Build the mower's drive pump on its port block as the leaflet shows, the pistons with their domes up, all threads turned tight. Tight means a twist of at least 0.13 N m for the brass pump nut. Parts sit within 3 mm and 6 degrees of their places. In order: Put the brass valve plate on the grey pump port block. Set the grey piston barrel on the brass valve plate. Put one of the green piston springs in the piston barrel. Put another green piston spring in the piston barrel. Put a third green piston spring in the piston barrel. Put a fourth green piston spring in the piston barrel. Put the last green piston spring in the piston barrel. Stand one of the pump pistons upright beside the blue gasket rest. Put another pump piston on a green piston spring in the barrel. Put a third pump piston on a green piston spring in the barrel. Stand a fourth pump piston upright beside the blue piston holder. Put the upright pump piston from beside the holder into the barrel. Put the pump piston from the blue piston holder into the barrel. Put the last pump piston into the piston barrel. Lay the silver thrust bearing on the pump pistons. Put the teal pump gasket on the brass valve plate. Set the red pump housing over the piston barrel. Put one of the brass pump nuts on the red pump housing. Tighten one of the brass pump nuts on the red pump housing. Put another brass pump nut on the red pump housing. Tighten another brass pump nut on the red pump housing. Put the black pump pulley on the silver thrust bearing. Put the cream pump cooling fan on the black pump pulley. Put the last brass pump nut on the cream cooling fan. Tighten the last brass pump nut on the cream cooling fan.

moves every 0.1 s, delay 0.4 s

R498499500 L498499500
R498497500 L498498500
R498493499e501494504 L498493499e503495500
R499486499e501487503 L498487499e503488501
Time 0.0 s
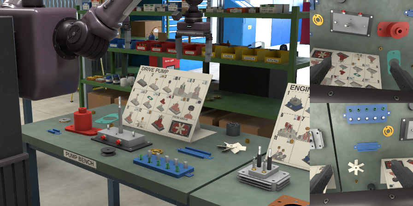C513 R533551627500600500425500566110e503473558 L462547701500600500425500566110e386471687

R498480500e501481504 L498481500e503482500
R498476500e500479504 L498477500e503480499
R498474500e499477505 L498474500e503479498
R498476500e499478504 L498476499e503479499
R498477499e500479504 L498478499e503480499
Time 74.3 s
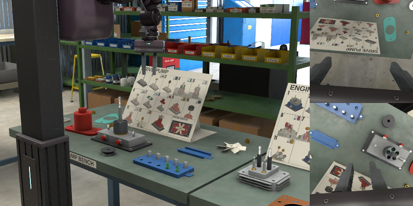C513 R495569667496599486402499521029e544470629 L491507741500600500428500569110e415431730

R501507488
R504513477
R507519467
R509522461e508512471
R509523458
R509523458e507520458
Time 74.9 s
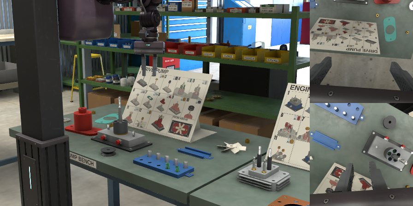C513 R495572664497599486402500521029e545472626 L491507741500600500428500569110e415431730

R509523458e504528451
R509524459e500530445
R509526459e493527442
R508528461e487524444
R507529463e482521446
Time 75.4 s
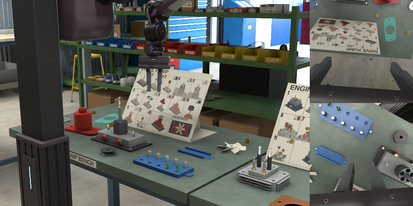C513 R501584642497599486402500521026e549482604 L491507740500600500428500569110e415431730

R508531464e478516451
R508533466e481507463
R507535468e485503475
R507536471e489504485
R506535473
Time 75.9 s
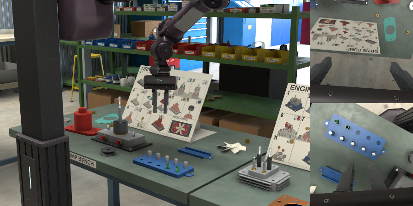C513 R505600620497599486402500521026e540495573 L491507740500600500428500569110e415431730

R505532477
R503524484
R501515491
R499506496
R498501499
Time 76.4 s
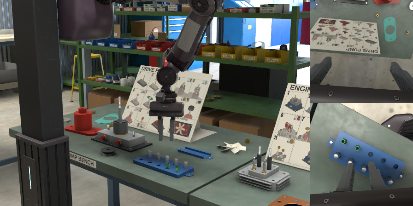C513 R510620604497599486402500521026e535497566 L491507740500600500428500569110e415431730

hold
hold
R499503500
R498507500e501507504
R498513500
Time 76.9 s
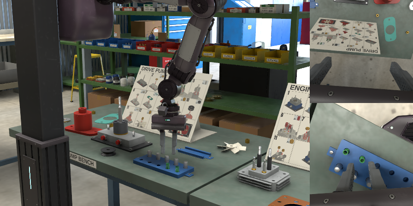C513 R510626600497599486402500521026e536498566 L491507740500600500428500569110e415431730

R498518501
R499517501
R499513501
R499508500
R498504500
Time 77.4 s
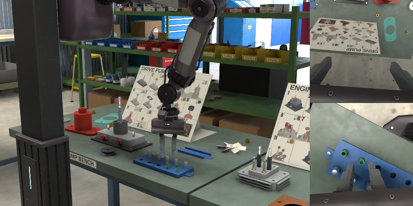C513 R510632600497599486402500521026e537502569 L491507740500600500428500569110e415432730

hold
hold
R499499499500500500474
hold
hold
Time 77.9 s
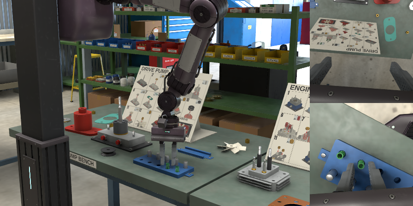C513 R510636600497599486402500521026e538505572 L491507740500600500428500569110e415431730

hold
hold
hold
hold
hold
R499495501
